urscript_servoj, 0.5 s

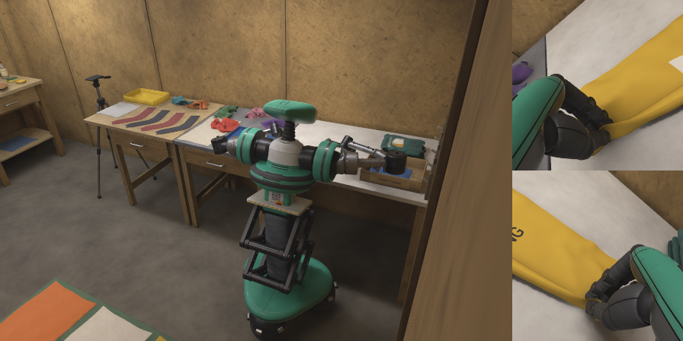R joints 106 72 -99 135 44 -63 74, 499 -178 26, 11 7 -99, 99 5 12, 0, tips 14 40 124, 20 52 126, 4 50 125, -13 47 122, -28 49 109. L joints 55 64 -45 136 39 -77 60, 497 170 26, 11 -6 -99, -99 6 -11, 0, tips 15 -40 125, 25 -51 126, 4 -53 126, -13 -47 122, -28 -49 109. Torso joints 141. Base. Camera -1395 -652 1164, 74 42 -53, 46 -89 -5
servoj([1.8565, 1.2628, -1.7288, 2.3646, 0.7694, -1.0924, 1.2873]) # right
rq_move(255) # right
set_thumb([0.014, 0.040, 0.124]) # right
set_index([0.020, 0.052, 0.126]) # right
set_middle([0.004, 0.050, 0.125]) # right
set_ring([-0.013, 0.047, 0.122]) # right
set_little([-0.028, 0.049, 0.109]) # right
servoj([0.9654, 1.1122, -0.7940, 2.3668, 0.6767, -1.3362, 1.0471]) # left
rq_move(255) # left
set_thumb([0.015, -0.040, 0.125]) # left
set_index([0.025, -0.051, 0.126]) # left
set_middle([0.004, -0.053, 0.126]) # left
set_ring([-0.013, -0.047, 0.122]) # left
set_little([-0.028, -0.049, 0.109]) # left
set_torso([0.141])
set_base([0.000, 0.000, 0.0000])

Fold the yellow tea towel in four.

servoj([1.7864, 1.3154, -1.7530, 2.4450, 0.4906, -1.0561, 1.4162]) # right
set_thumb([0.019, 0.071, 0.109]) # right
set_index([0.019, 0.032, 0.117]) # right
set_middle([0.005, 0.042, 0.121]) # right
servoj([0.8618, 1.1905, -0.8009, 2.4511, 0.4548, -1.2112, 1.1576]) # left
set_thumb([0.019, -0.073, 0.108]) # left
set_index([0.019, -0.034, 0.118]) # left
set_middle([0.005, -0.043, 0.121]) # left
set_ring([-0.013, -0.048, 0.122]) # left
set_little([-0.027, -0.050, 0.109]) # left
set_base([0.000, 0.000, 0.0002])
